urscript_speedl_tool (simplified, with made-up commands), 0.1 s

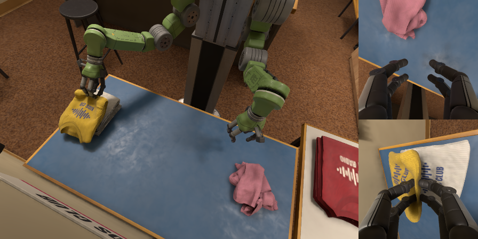R -360 667 536, -22 85 -49, 35 53 77, 2, tips 19 -11 145, 18 7 143, -18 8 144, -18 -8 144. L 284 629 327, 0 100 -1, -100 0 -9, 44, tips 18 30 147, 18 -30 147, -18 -30 147, -18 30 147. Base. Camera 1615, 5 85 53, 100 -6 0

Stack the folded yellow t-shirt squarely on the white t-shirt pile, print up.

right: speedl(in_tool([0.001, 0.071, 0.015, 0.00, 0.00, 0.00]), a=5)
right: rq_move(255)
right: set_thumb([0.000, 0.000, 0.000])
right: set_index([0.000, 0.000, 0.000])
right: set_middle([0.000, 0.000, 0.000])
right: set_ring([0.000, 0.000, 0.000])
left: speedl(in_tool([0.000, 0.000, 0.000, 0.00, 0.00, 0.00]), a=5)
left: rq_move(167)
left: set_thumb([0.000, 0.000, 0.000])
left: set_index([0.000, 0.000, 0.000])
left: set_middle([0.000, 0.000, 0.000])
left: set_ring([0.000, 0.000, 0.000])
set_base([0.000, 0.000, 0.00])
